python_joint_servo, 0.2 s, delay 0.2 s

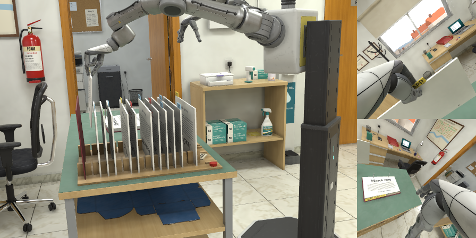R joints 102 32 -61 96 -111 99 -98, 558 76 1283, 0 0 -100, 100 0 0, 104, tips 9 -10 133, 25 112 135, 7 113 135, -11 113 131. L joints 97 78 -110 72 -121 54 -98, 737 604 1161, 18 22 -96, -62 -73 -29, 0, tips 18 -45 133, 18 -59 135, 7 -49 68, -11 -46 60. Torso joints 829. Base. Camera -584 1764 1333, 57 -79 -23, -81 -58 -3
right.servo_j([1.773, 0.558, -1.070, 1.682, -1.931, 1.730, -1.714])
right.gripper.move(0.104)
right.move_thumb(0.009, -0.010, 0.133)
right.move_index(0.025, 0.112, 0.135)
right.move_middle(0.007, 0.113, 0.135)
right.move_ring(-0.011, 0.113, 0.131)
left.servo_j([1.700, 1.353, -1.922, 1.262, -2.105, 0.951, -1.710])
left.gripper.move(0.000)
left.move_thumb(0.018, -0.045, 0.133)
left.move_index(0.018, -0.059, 0.135)
left.move_middle(0.007, -0.049, 0.068)
left.move_ring(-0.011, -0.046, 0.060)
torso.move(0.829)
base.move(0.000, 0.000, 0.000)

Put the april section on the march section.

right.servo_j([1.774, 0.557, -1.070, 1.681, -1.932, 1.729, -1.714])
left.servo_j([1.728, 1.147, -1.920, 1.399, -2.361, 1.215, -1.348])
left.move_thumb(0.021, -0.076, 0.117)
left.move_index(0.024, -0.028, 0.117)
left.move_middle(0.007, -0.048, 0.068)
